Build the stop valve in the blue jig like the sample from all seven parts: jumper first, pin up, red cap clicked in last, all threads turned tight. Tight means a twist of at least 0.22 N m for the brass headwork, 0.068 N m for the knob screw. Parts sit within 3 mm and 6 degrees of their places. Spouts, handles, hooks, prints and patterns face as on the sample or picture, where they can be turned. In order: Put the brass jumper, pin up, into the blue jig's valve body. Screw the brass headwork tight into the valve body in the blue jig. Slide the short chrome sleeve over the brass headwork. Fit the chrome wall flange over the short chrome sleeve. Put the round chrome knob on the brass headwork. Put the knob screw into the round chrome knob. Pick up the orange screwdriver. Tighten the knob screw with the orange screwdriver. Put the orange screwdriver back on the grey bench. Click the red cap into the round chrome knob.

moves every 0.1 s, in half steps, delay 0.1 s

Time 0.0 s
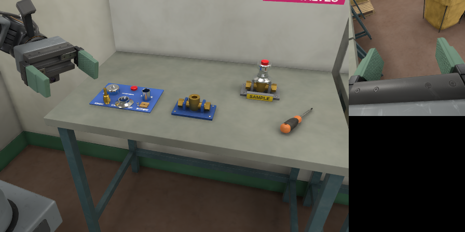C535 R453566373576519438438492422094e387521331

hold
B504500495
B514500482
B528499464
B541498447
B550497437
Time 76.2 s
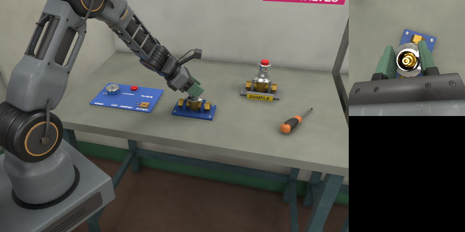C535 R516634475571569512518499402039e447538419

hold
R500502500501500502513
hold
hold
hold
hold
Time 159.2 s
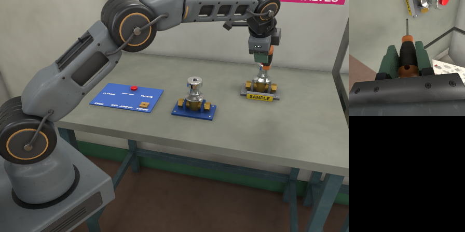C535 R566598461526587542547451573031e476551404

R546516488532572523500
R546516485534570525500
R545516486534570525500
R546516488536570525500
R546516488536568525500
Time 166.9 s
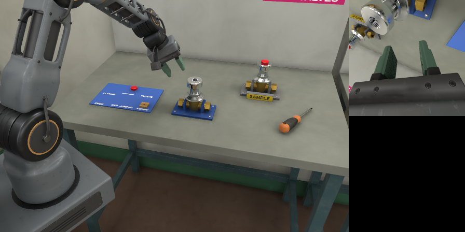C535 R495620485548587513414549489042e438531414

R442512526467434480500
R443514528469434478500
R443514528469436478500
R442516526469436476500
R443518528469436476500
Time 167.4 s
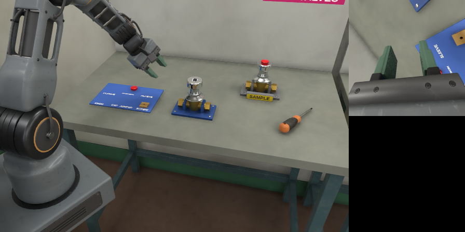C535 R479623492555581520451551430042e431531417

R443520528469436476500
R442522529468436474500
R440524527470436473500
R442528529471438472500
R442532529471438472500
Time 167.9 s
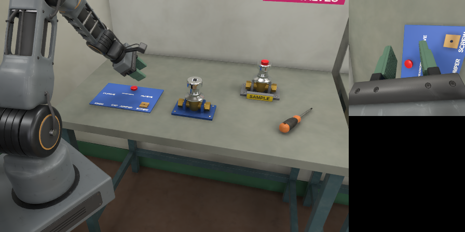C535 R464630500559574532513531406042e425534422

R442534529473438470500
R446530525474444472500
R454526522478452477500
R466518515485466484500
R479512508492478489500
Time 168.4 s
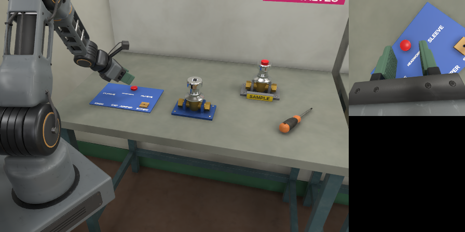C535 R450637506557569545559503420042e420537427

R491506504495490494500
hold
hold
R500498500501500502500
hold
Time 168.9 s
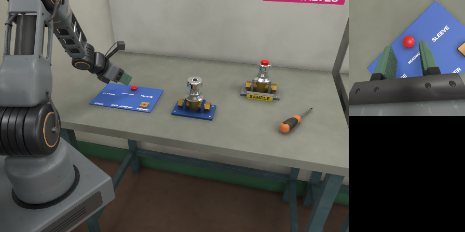C535 R449638506557568546563500423042e420538428

R502500499
hold
R501502502
R506508505
R516516511
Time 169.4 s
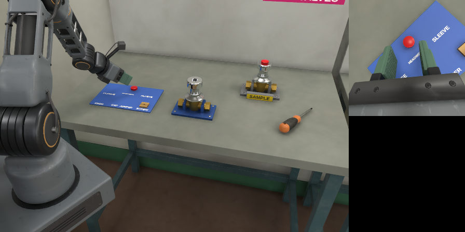C535 R450639507557568546563500422042e420538429

R526526518
R531536524
R528536524
R522530516
R514518509
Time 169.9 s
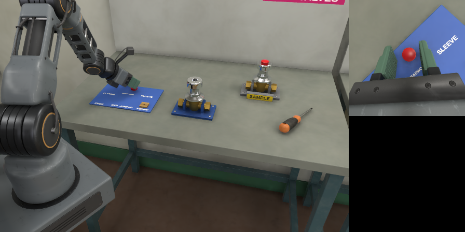C535 R456647512557568546563500422042e424545436

R506510505
R502506503
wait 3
R500498500500500500460
R500500500500500500460
R500500500500500500460
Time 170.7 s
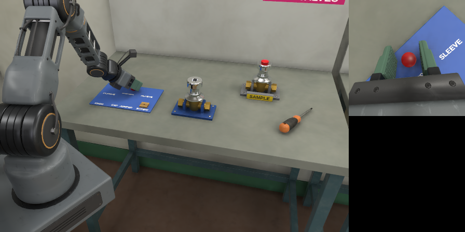C535 R457648513557568546563500422042e424547437

hold
R500498500500500500467
hold
hold
hold
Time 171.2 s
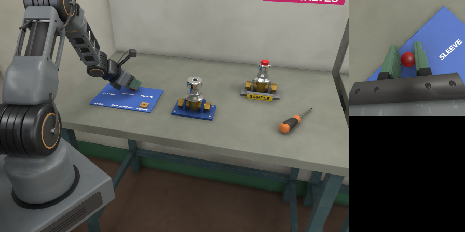C535 R457648513557568546563500422025e424547437

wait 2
R502496499
R502492499
R500484497
R504476495
R516470488500504500500
R532464479500510500500
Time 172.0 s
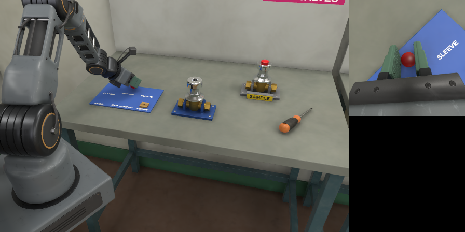C535 R458644512557568546563500422025e425543434

R549460468499514498500
R564458459499516498500
R574458452500520497500
R579456448500520497500
R579456445499520498500
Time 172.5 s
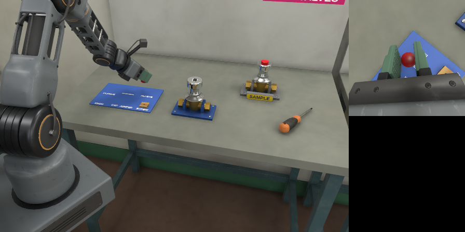C535 R474633502564567538551500414025e430536425

R579458445500520500500
R578458447500522500500
R579458448500520500500
R579456448500520500500
R578458447500520500500
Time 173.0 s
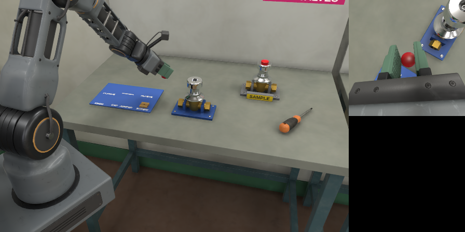C535 R497621487570567524533500406025e436531415

R576458448498518501500
R571462451498518501500
R560478460500514500500
R546494471500510500500
R528508481500506500500
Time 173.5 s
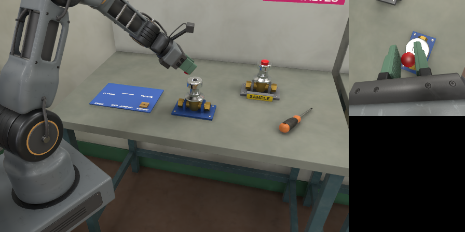C535 R513614476572568515520500402025e440530410

R514518492500504500500
R503520498
R500514500
R500506500
R500502500
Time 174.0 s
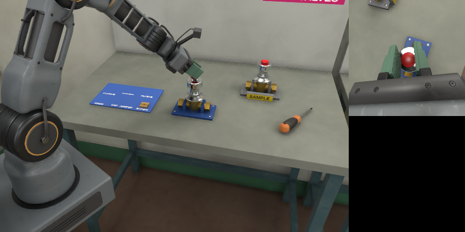C535 R516617474572568513518500402025e442531412

hold
hold
R500500500
R500504500
R500510500
R500512500
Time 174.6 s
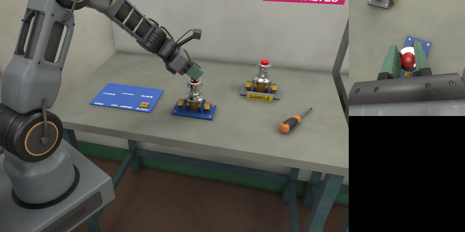C535 R516618475572568513518500402025e442531412

R500512500
R500512500
R500516500
R500520500
R500526500
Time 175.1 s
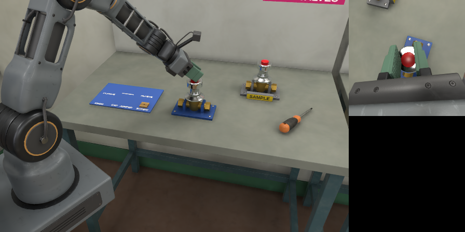C535 R516619475573567513518500402025e443532413

R501530502500500503500
R501534502
R501538502
R501542502
R502504503500500500500
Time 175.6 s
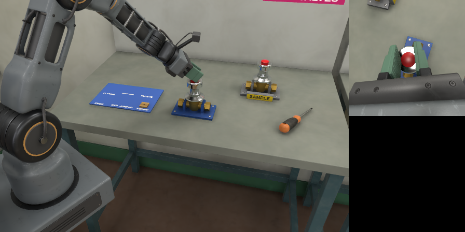C535 R516619474574566514518500402025e443532413

R501504502498500504500
hold
R501504502501500502500
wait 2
R500500500500500500500
hold
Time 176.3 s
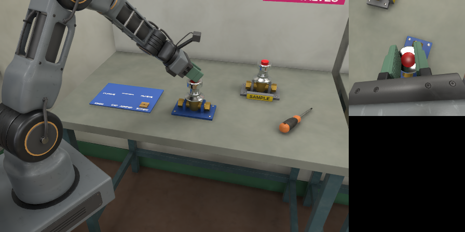C535 R516619475573567513518500402025e443532413

hold
hold
hold
R500500500500500500517
hold
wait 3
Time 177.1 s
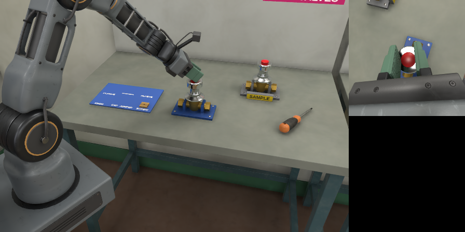C535 R516619475573567513518500402035e443532413

hold
hold
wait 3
R500496500501500502500
R498490501500500503500
R492476499
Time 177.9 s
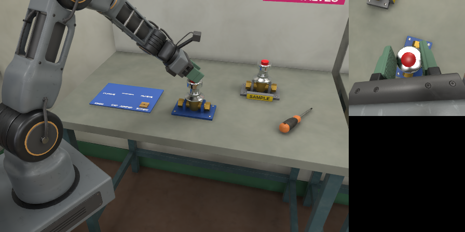C535 R516618475572568513518500402042e442531412

R483462498500500500528
R468448494
R456442491
R450444490
R451452492
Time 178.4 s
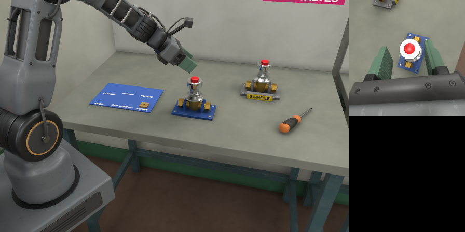C535 R507605473572568513518500402066e434525404

R462466493
R476480495
R490492497
hold
hold
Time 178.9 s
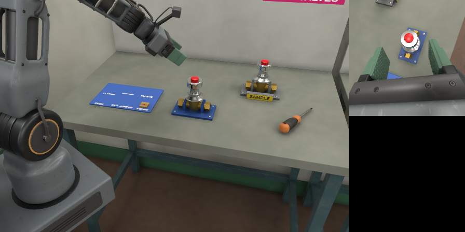C535 R501600472572568513518500402070e431523400

hold
hold
hold
hold
hold
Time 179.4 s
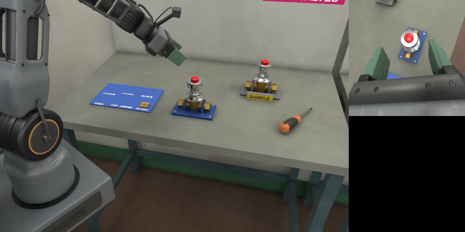C535 R501600472572568513518500402070e431523400

hold
hold
hold
hold
hold
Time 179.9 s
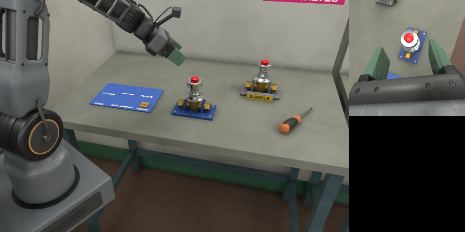C535 R501600472572568513518500402070e431523400

done
